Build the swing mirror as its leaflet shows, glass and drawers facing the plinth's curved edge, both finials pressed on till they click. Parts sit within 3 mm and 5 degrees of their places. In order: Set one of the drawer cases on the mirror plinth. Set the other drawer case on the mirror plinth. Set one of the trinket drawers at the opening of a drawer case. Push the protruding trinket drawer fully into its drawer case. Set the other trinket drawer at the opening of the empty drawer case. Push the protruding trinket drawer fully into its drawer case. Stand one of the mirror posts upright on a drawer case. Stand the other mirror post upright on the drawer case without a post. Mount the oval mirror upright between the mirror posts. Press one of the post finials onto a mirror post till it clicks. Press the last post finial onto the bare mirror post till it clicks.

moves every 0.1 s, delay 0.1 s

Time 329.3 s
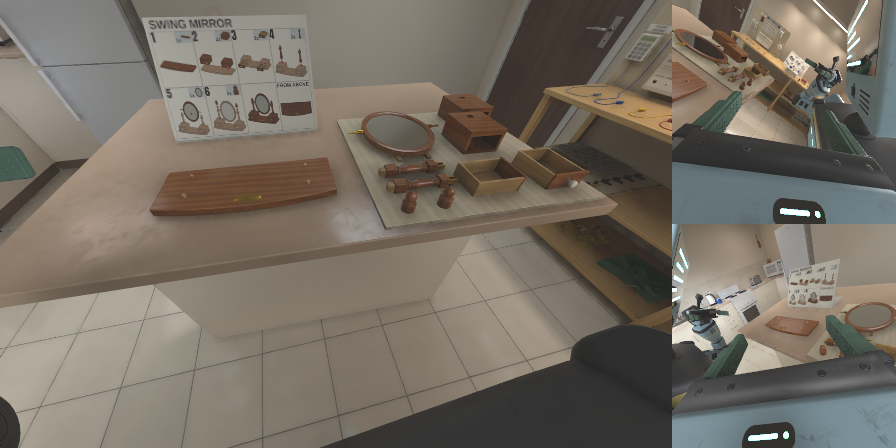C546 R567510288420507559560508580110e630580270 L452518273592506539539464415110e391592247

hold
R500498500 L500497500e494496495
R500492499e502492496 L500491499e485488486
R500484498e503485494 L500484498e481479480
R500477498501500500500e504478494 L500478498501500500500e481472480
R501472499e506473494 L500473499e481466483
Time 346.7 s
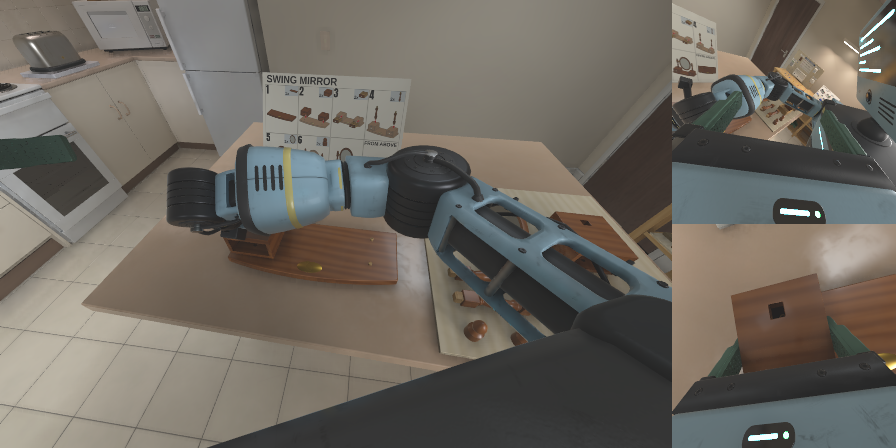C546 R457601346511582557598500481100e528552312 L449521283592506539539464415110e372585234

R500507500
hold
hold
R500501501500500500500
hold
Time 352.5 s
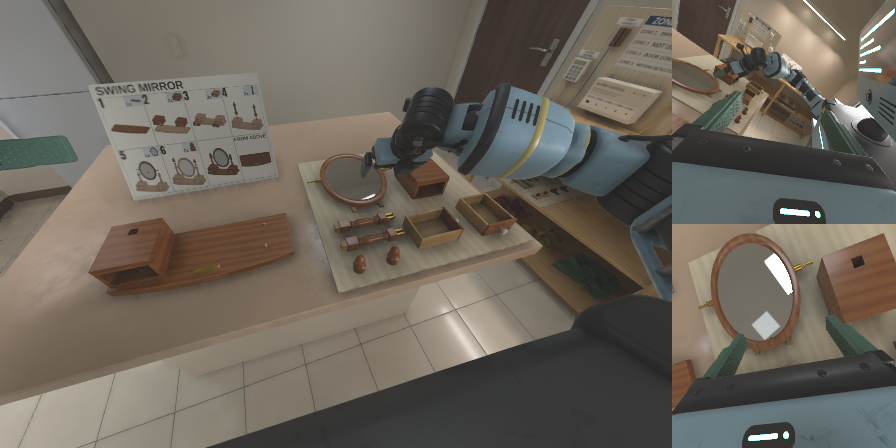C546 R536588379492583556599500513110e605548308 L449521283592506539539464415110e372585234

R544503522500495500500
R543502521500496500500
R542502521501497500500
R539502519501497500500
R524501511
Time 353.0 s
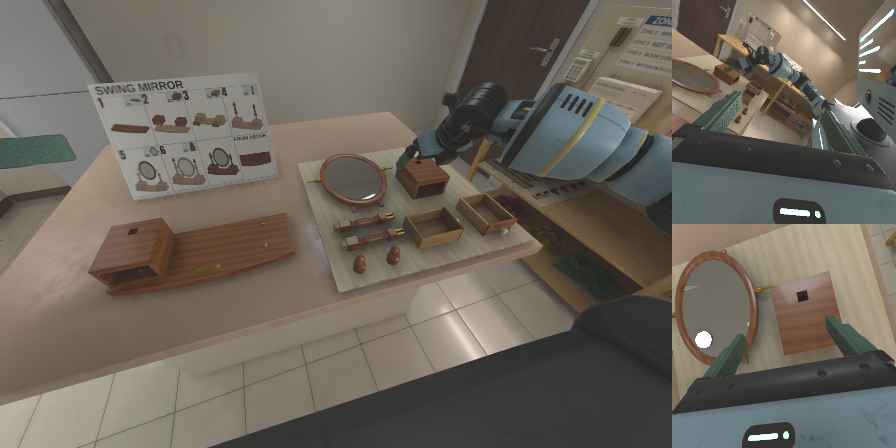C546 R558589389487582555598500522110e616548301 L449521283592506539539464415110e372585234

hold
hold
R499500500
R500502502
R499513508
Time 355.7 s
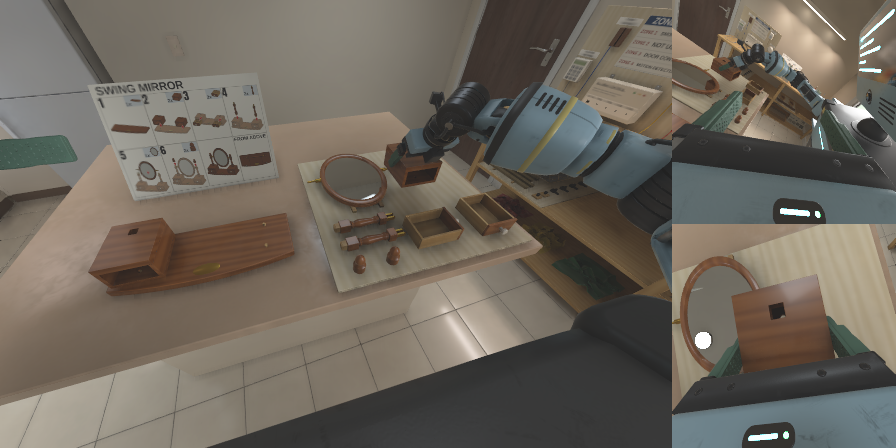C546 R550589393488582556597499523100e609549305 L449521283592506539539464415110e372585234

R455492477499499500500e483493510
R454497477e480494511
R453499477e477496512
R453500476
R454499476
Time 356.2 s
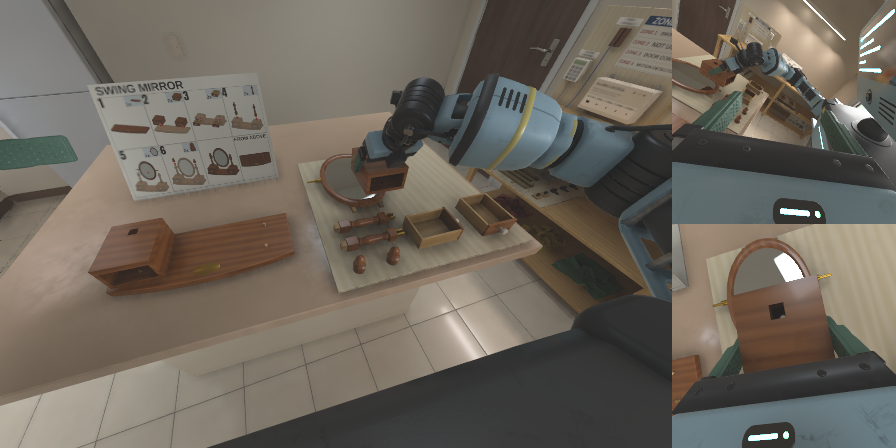C546 R525586381487583555597499523100e599546311 L449521283592506539539464415110e372585234

R454499476
R454500476500499500500
R454500477e467497509
R453500477e463496508
R453499477e460497507
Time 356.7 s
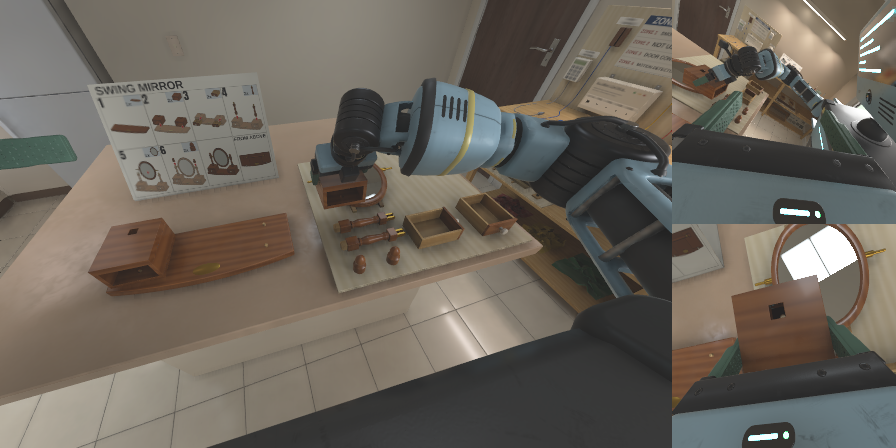C546 R499586368487582555597499524100e582545317 L449521283592506539539464415110e372585234

R454499476e460498505
R454499476500499501500e458498503
R454500477e458498500
R454503477
R454505477
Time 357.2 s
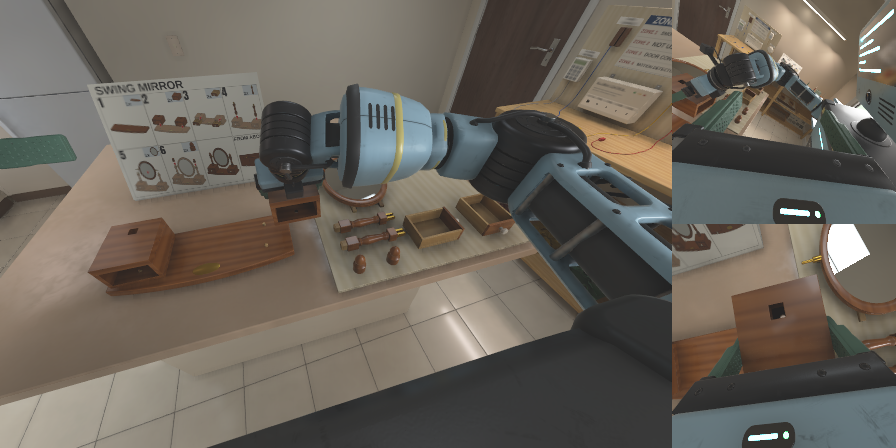C546 R473586356486582555597500525100e560544320 L449521283592506539539464415110e372585234

R457511478
R460514480
R463518481
R466519482500499500500
R479512489
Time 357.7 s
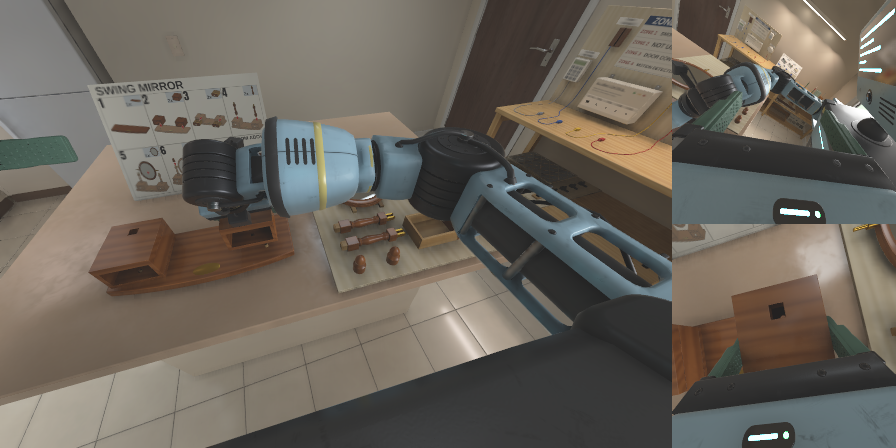C546 R451593345486582555597500525100e537548316 L449521283592506539539464415110e372585234

R493503496
hold
hold
hold
R500500500
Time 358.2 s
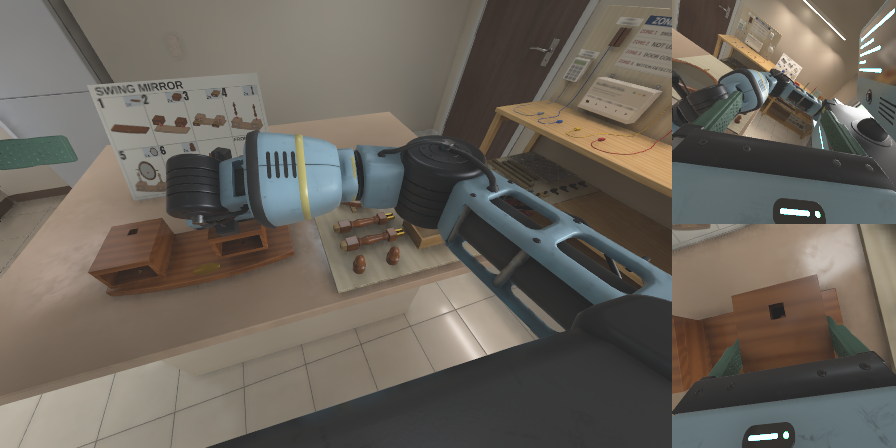C546 R447595343486582555597500526100e532549314 L449521283592506539539464415110e372585234

R505502502
R513504506
R518506509501501500500
R518507510
R515507508
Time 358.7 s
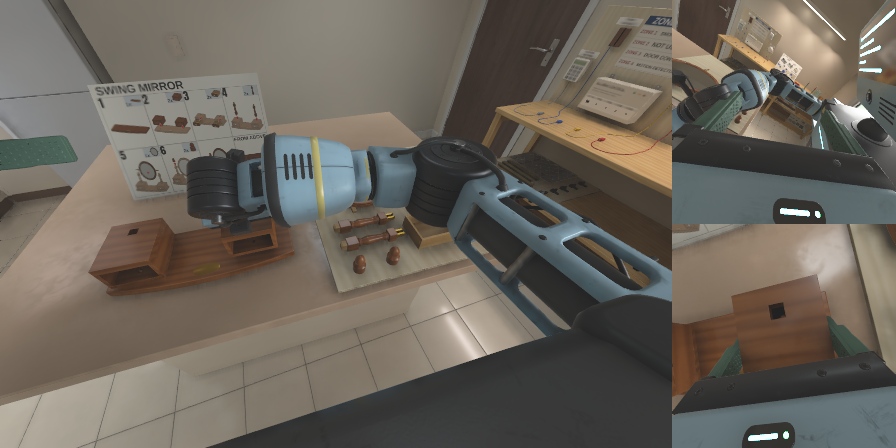C546 R453598346486582556597499525100e536550315 L449521283592506539539464415110e372585234

R511506506
R506504503
R502502501
hold
hold
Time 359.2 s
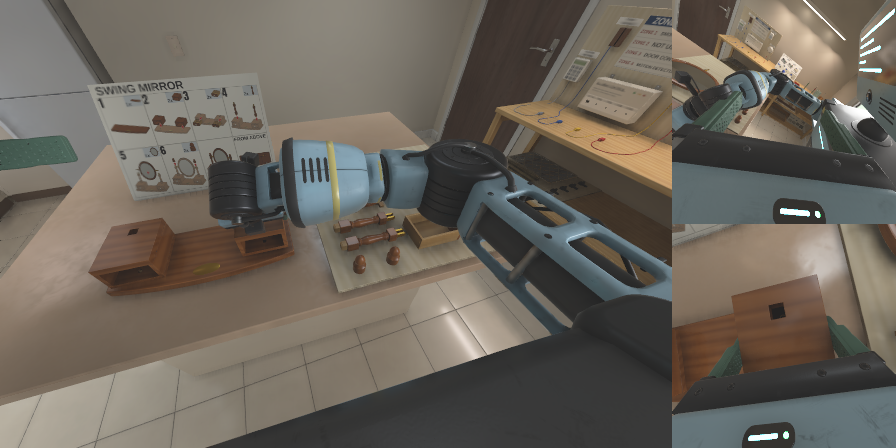C546 R457600348486582556597499525100e541552317 L449521283592506539539464415110e372585234

hold
R500502499501500500500
R500505499
R500507499
R500506500
R500506500
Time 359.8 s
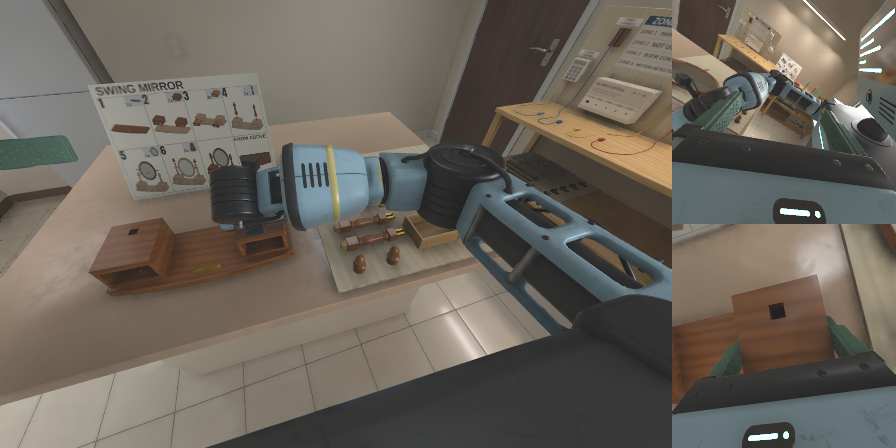C546 R457602348486581557597499525100e541553317 L449521283592506539539464415110e372585234

hold
R500503499
R500500499500499500500
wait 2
R500501499500500500510
hold
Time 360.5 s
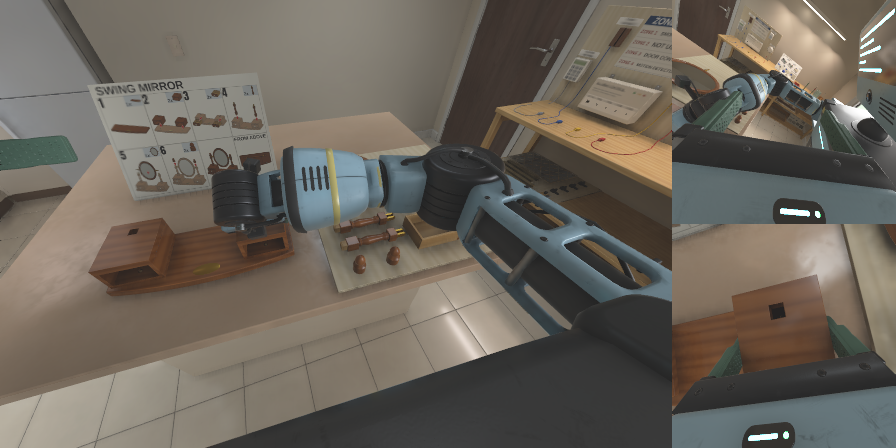C546 R457603348486581557597499525100e541554316 L449521283592506539539464415110e372585234

hold
hold
hold
hold
R502482496
R505465491500500500497e505478503
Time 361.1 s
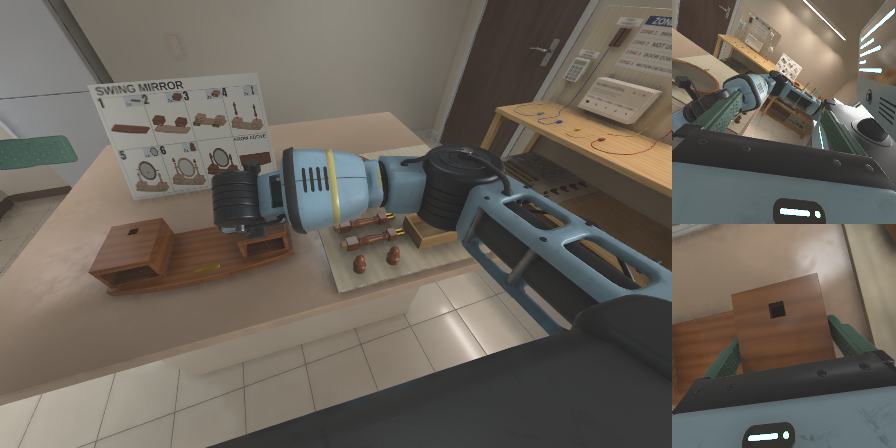C546 R457603348486581557597499525110e541554316 L449521283592506539539464415110e372585234

R514461491
R525468494500500500492
R538477499
R548486502500500499493
R553492504
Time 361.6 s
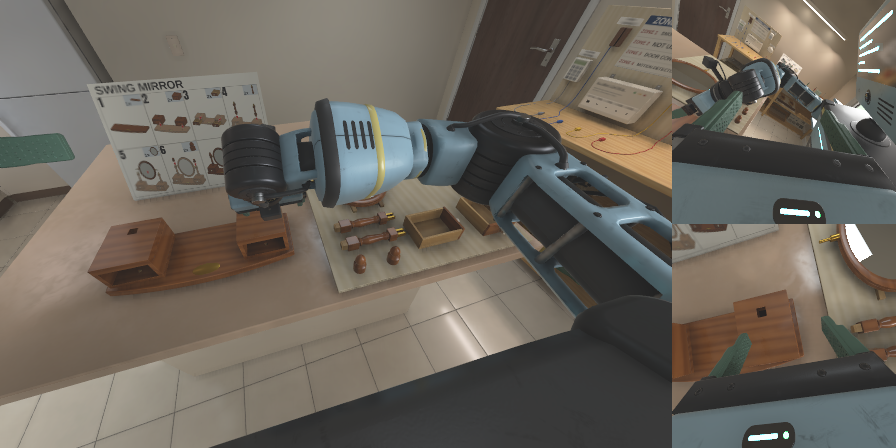C546 R470585344486581557597499525092e552544319 L449521283592506539539464415110e372584234

R553495504499500500492
R553497504e554497495
R554499504500500500493
R553500503500500499500
R553502503499500499493
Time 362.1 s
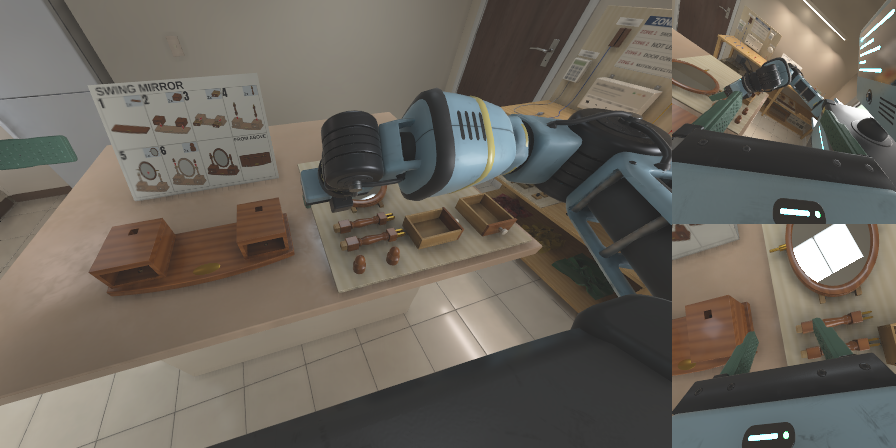C546 R496583346485581557597500526077e581543318 L449521283592506539539464415110e372585234

R553500504
R553501504500500500492e550501476
R553500503e548500472
R553500503500500500493e546502468
R552500504e543502465
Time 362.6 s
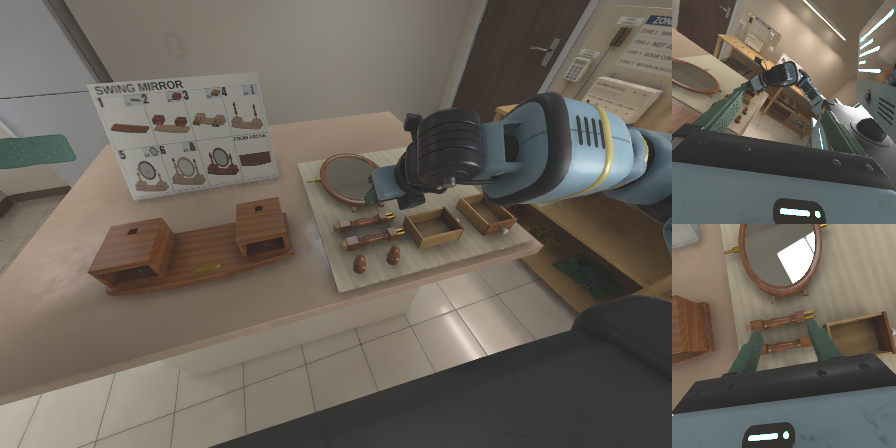C546 R526583347486581556597499526062e609544305 L449521283592506539539464415110e372585234

R552500504499500499492e541503463
R553500504e538502460
R553500503500501500493
R553500503
R552500504500500500492
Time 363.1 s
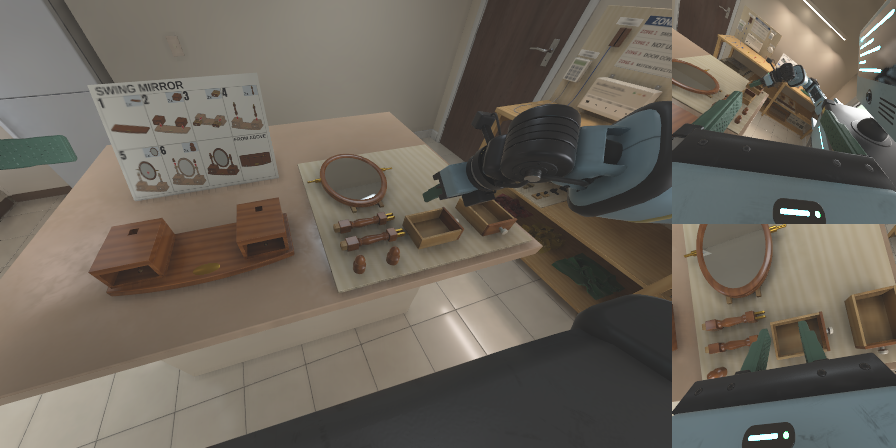C546 R555583349486582556597499525040e631546284 L449521283592506539539464415110e372585234

R552500504
R553501504500500499495
R552504504
R550507504
R548511504
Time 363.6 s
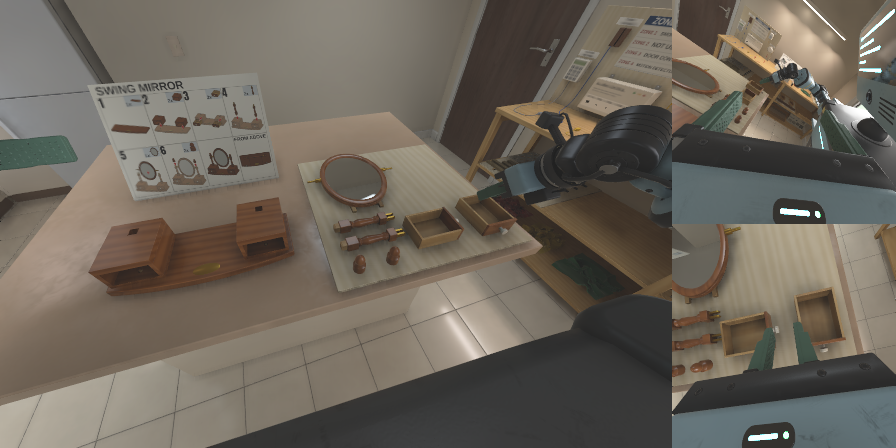C546 R587585351486582556597499526027e642547263 L449521283592506539539464415110e372585234

R546515503e507502476
R544518503e505504480
R540518503
R525511502
hold
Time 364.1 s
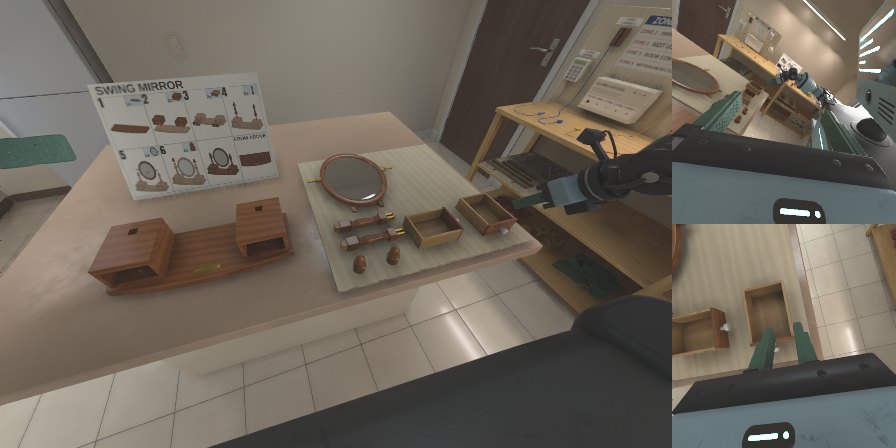C546 R610593352486582556597499526027e645547250 L449521283592506539539464415110e372585234

R500500500
hold
R499502501
R498513508500500501500
R496525514
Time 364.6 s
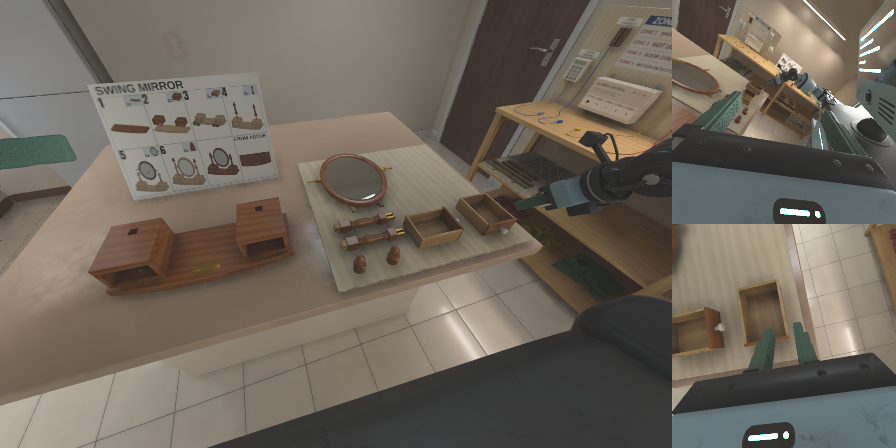C546 R611593352486582556597499526027e645547249 L449521283592506539539464415110e372585234

R496528514499501501500
R497525511
R498521507
R498518504
R499511503
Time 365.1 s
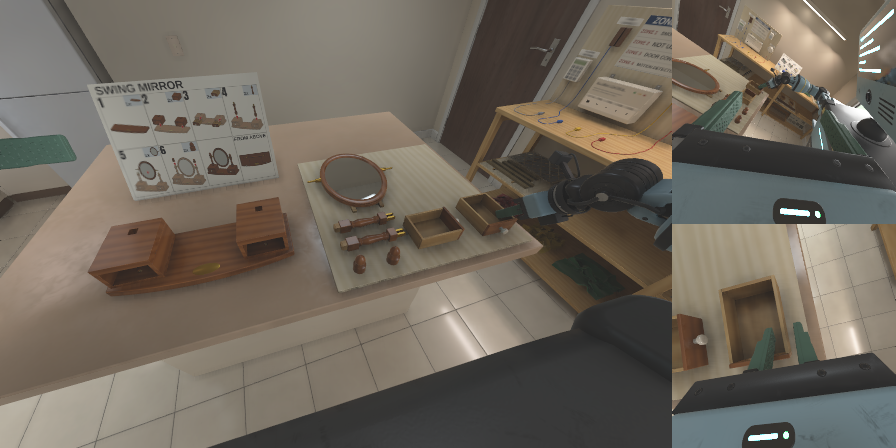C546 R609607358486582555597500525027e644548257 L449521283592506539539464415110e372585234

hold
R500500500
hold
R500500500500500500473
R500500500
hold
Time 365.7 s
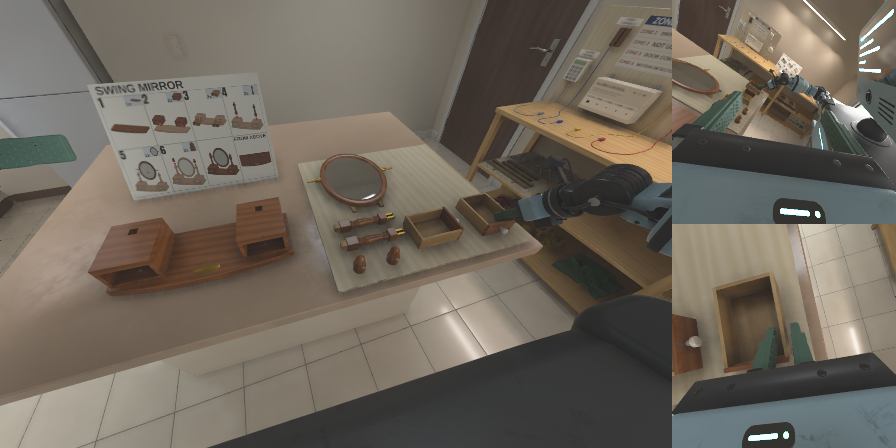C546 R609609359486582556597500525013e643548258 L449521283592506539539464415110e372585234

hold
hold
hold
R499485499
R497469499
R490458496
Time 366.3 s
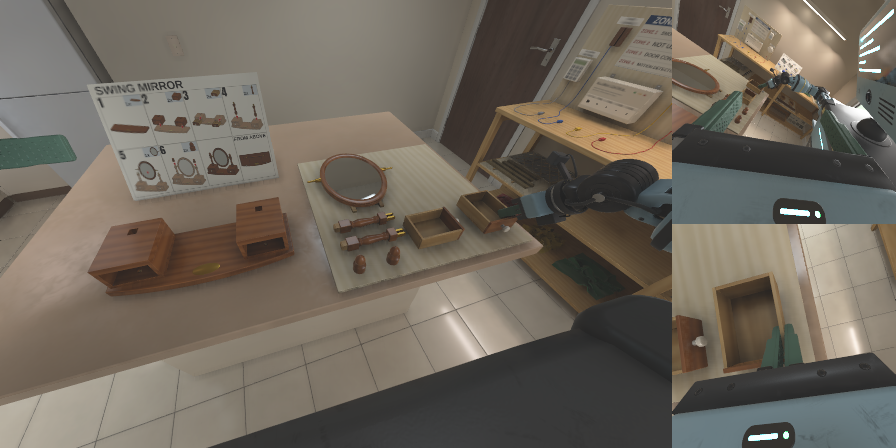C546 R609607359486582556597500525004e643548258 L449521283592506539539464415110e372585234

R482456493
R473460489
R464468487
R457479484
R453489483
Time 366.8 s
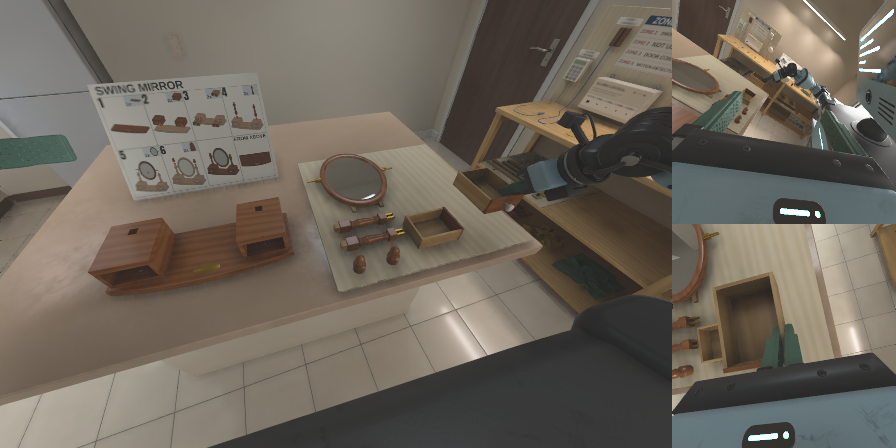C546 R595585354486582556597500525004e643547258 L449521283592506539539464415110e372585234

R450496483500499500500
R450499483
R450500485e489498531
R449500487e484496535
R448500490e479496540
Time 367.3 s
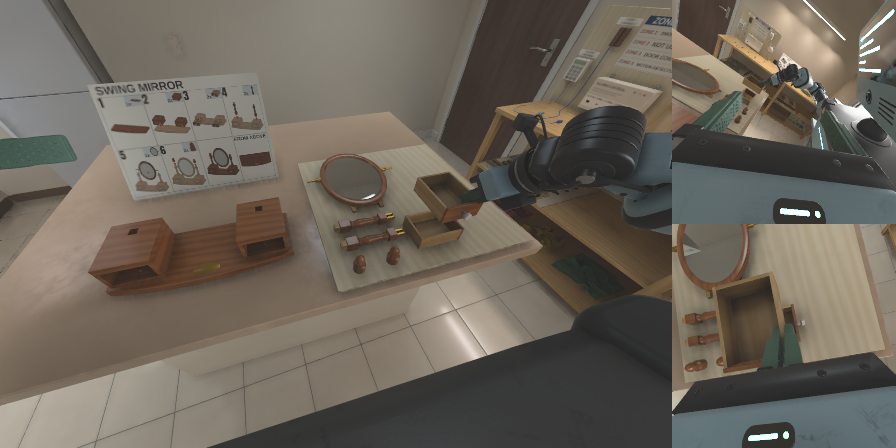C546 R570583346486582555597500525004e639546270 L449521283592506539539464415110e372585234

R448501491e474498543
R448500491e470496543
R448499490500499501500
R449500486
R451501482
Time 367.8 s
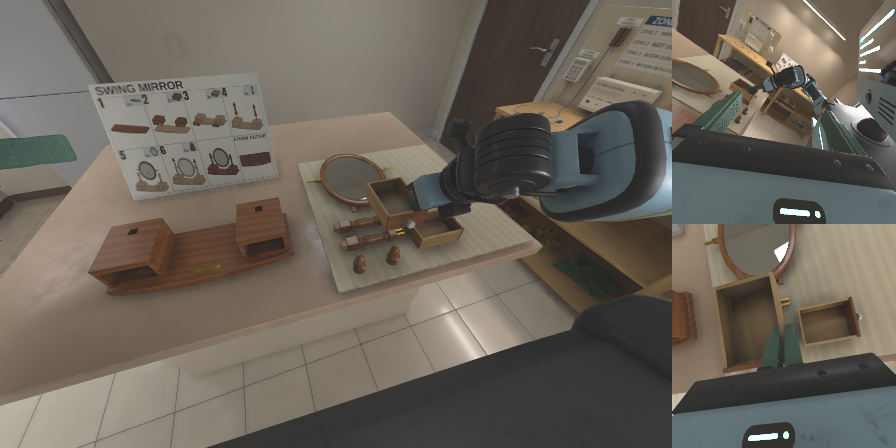C546 R538583340485582555597500526004e624544293 L449521283592506539539464415110e372585234

R452499479e456494534
R453499477e451491531
R453500475
R454501474
R455500474
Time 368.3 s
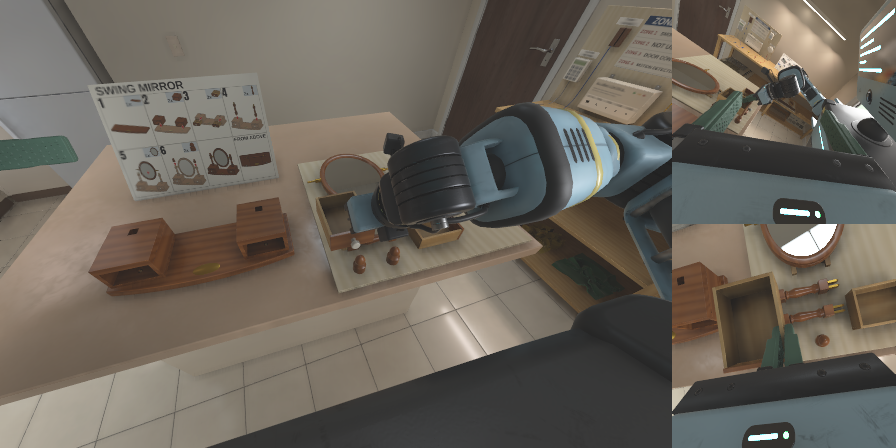C546 R512583328485582556597500526004e598542312 L449521283592506539539464415110e372585234

R456501472e443497516
R456506472e441497511
R458512474
R464521479
R471531484499499501500
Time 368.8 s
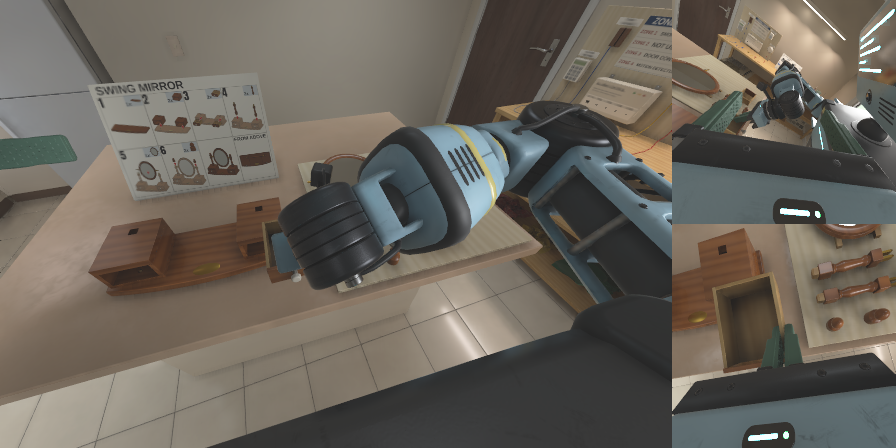C546 R488587314485582556597500526004e566541319 L449521283592506539539464415110e372585234

R477536490
R482537495
R488527503e491513499
R493513509
R497504507
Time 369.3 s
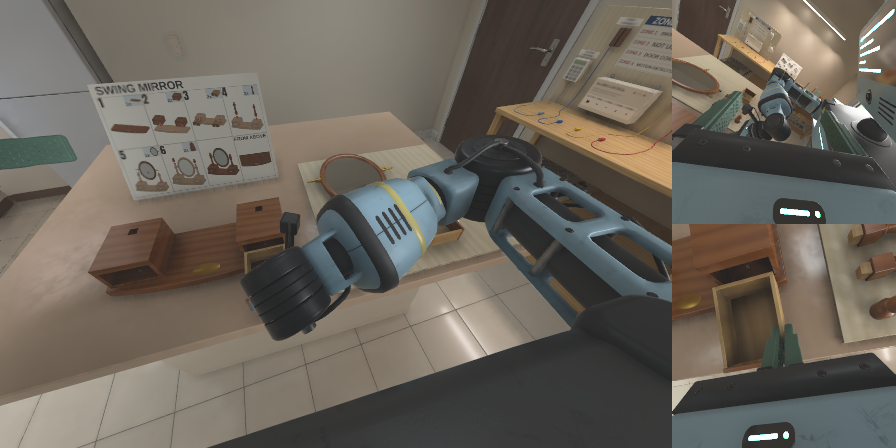C546 R478604312485582555596500526004e553552319 L449521283592506539539464415110e372585234

hold
hold
hold
R497501504501502499500
R495502506
R496501504501501499500
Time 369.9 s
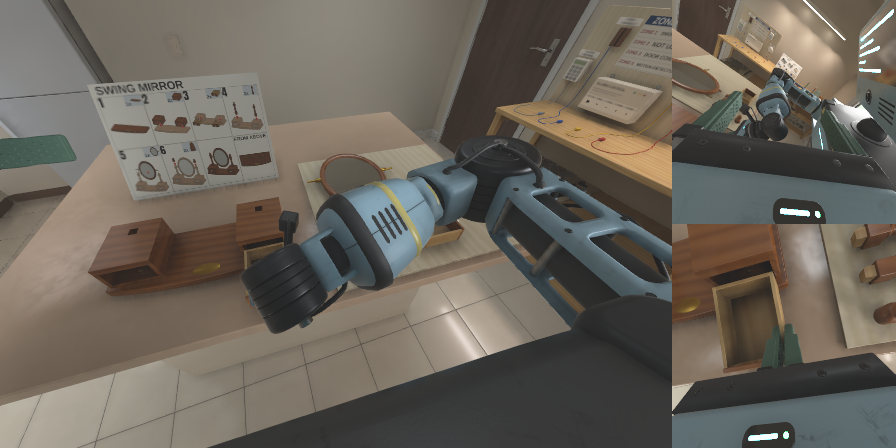C546 R477604314486582556597500525004e552552319 L449521283592506539539464415110e372585234

hold
hold
hold
R499500503500500501500
R499501506
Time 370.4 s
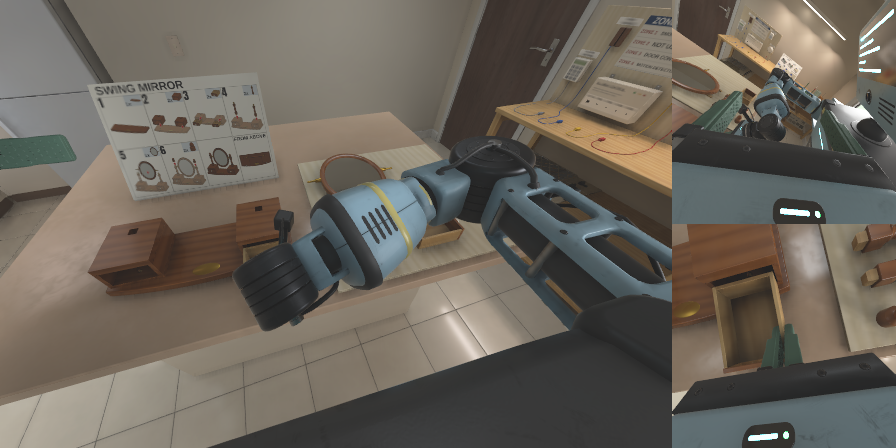C546 R476605315487581557597499525004e551552319 L449521283592506539539464415110e372585234

R499501508
R498500507
R498500504
hold
R500500500
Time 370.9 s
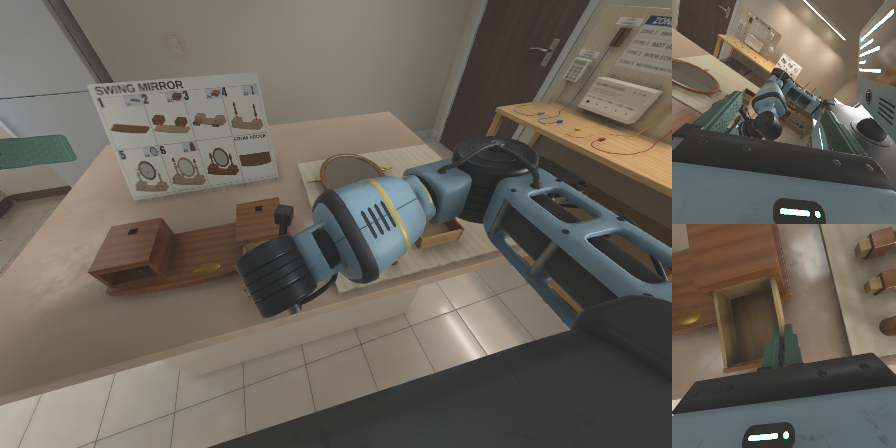C546 R475605318486581557597499525004e552552319 L449521283592506539539464415110e372585234

hold
R500500501
R498500508
R496500516
R495499519
R494499519
R494500519
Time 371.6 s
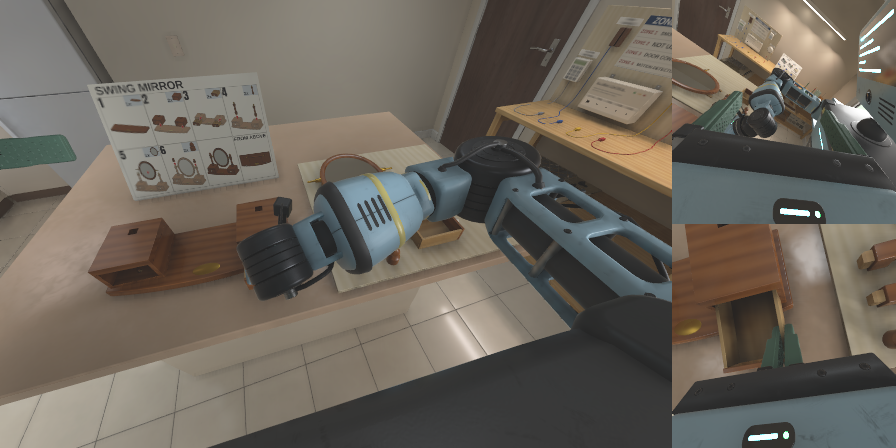C546 R474605324486581557597499525004e553552319 L449521283592506539539464415110e372585234

R495500517
R497500511
hold
hold
hold
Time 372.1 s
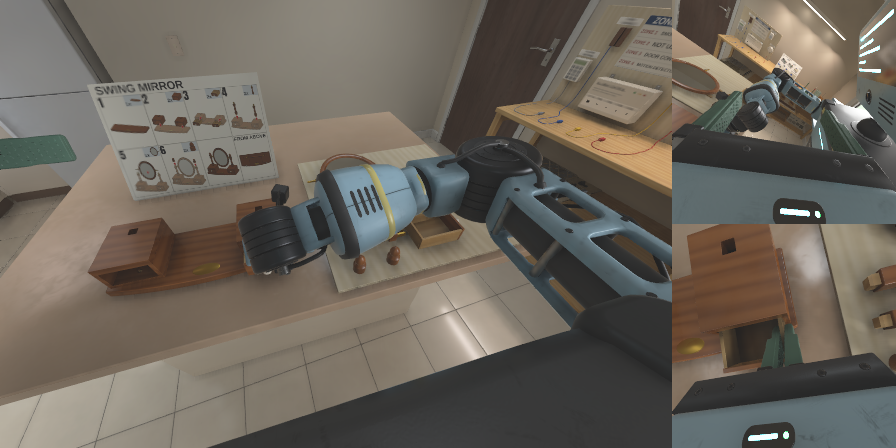C546 R472605331486581557597499525004e553552319 L449521283592506539539464415110e372585234

R500500500500500500516
hold
hold
hold
R501492497e500491500
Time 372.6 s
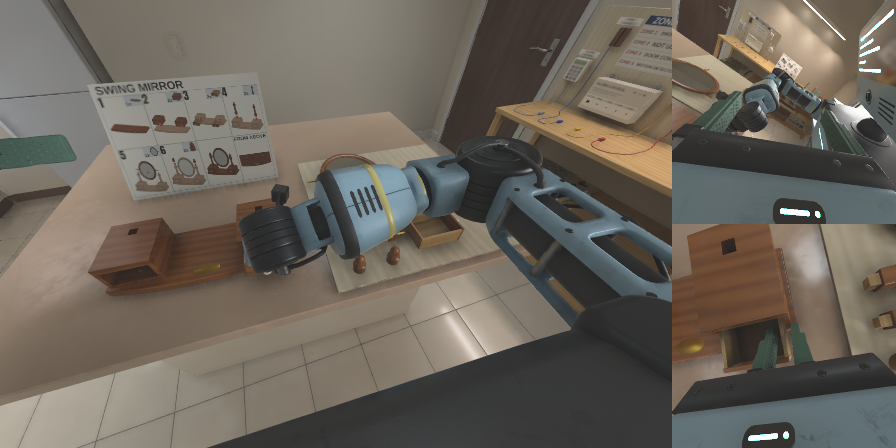C546 R472605331486581557597499525020e553552319 L449521283592506539539464415110e372585234

R502477492
R499473484500500500519
R493485474
R487496470500500499529
R485503470
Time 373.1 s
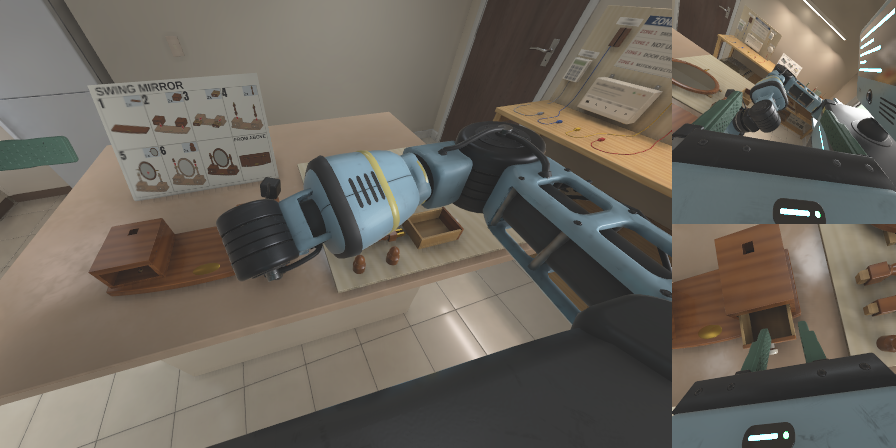C546 R470597322486581557597500525046e550547319 L449521283592506539539464415110e372585234

R489512478499500500500
R495522490
R498523502
R497515511
R495507517
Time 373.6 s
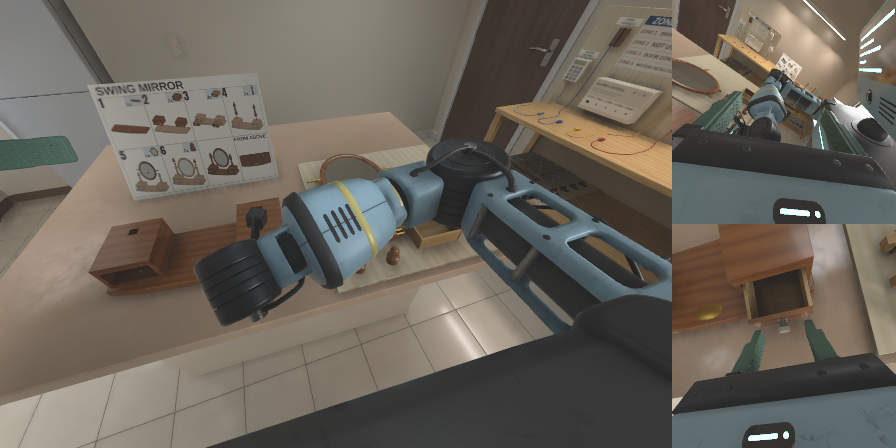C546 R466604315486582556597499525056e542552317 L449521283592506539539464415110e372585234

R494502519
R495500520e502496501
R495500521e502495501
R495500519
R496499514
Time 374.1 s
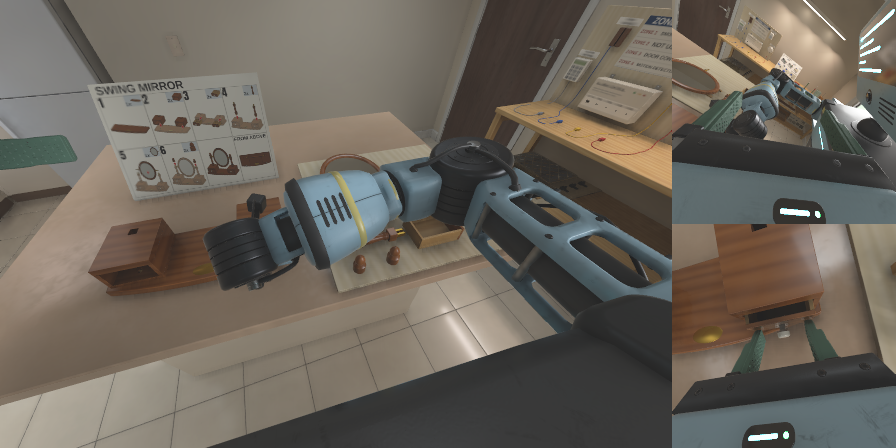C546 R463606327487582556597499525056e543552317 L449521283592506539539464415110e372585234

R498500508
R499500503
hold
hold
hold
R503489491
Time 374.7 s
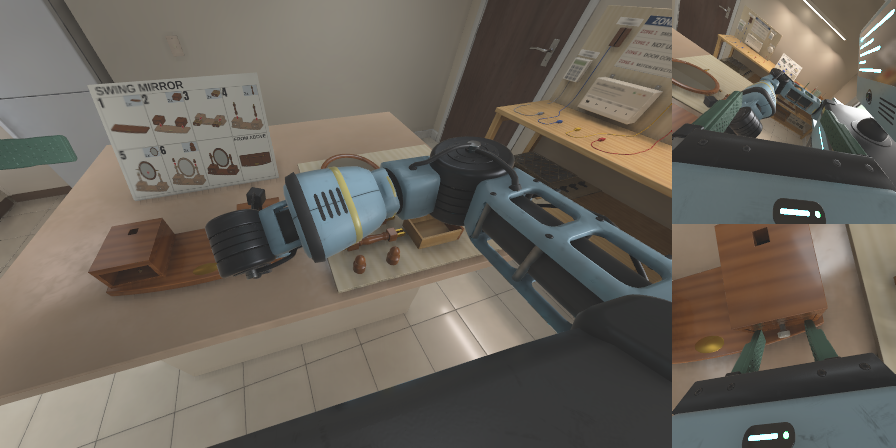C546 R462606330486582556597499525056e543552317 L449521283592506539539464415110e372585234

R506478482
R505470482
R504470487500499500500
R502480493
hold
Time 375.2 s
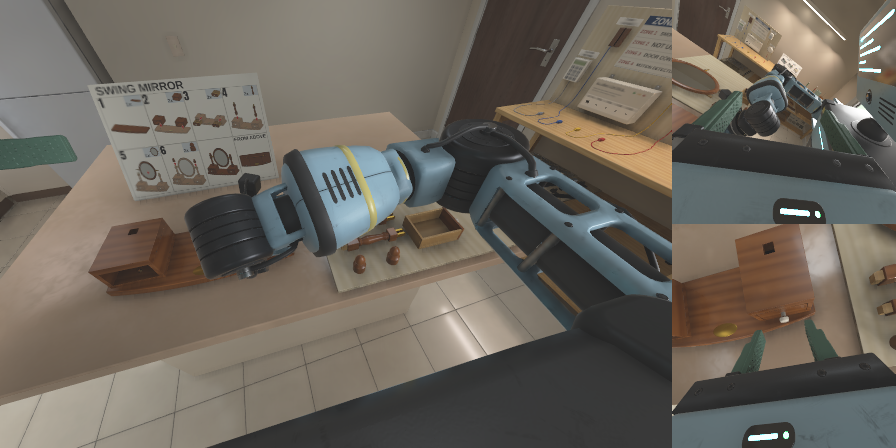C546 R464593322485582556597500526056e544546318 L449521283592506539539464415110e372585234

hold
hold
B500500501
B500501509
B501503522
B501506538
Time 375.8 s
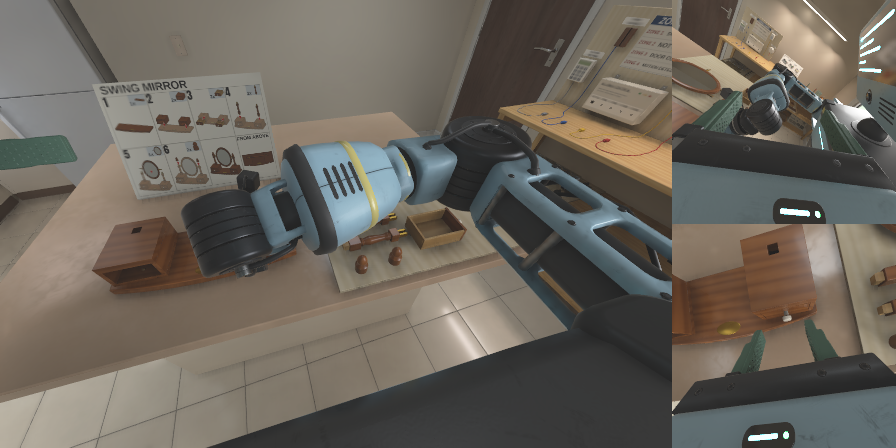C546 R464593322485582556597500526056e544545317 L449521283592506539539464415110e372585234

B501508552
B502509562
B502509567
B502509568
B501509566
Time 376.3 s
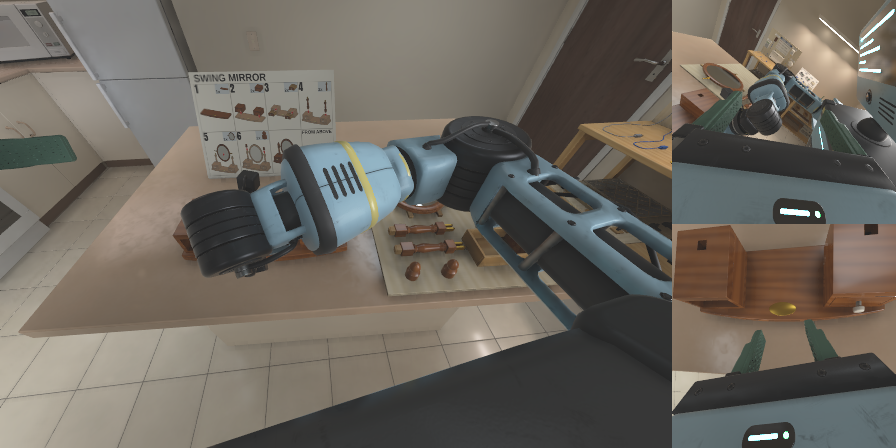C546 R464593322486582556597500526056e548545316 L449521283592506539539464415110e373585237

B501509560
B501507550
B501505537
B501503522
hold
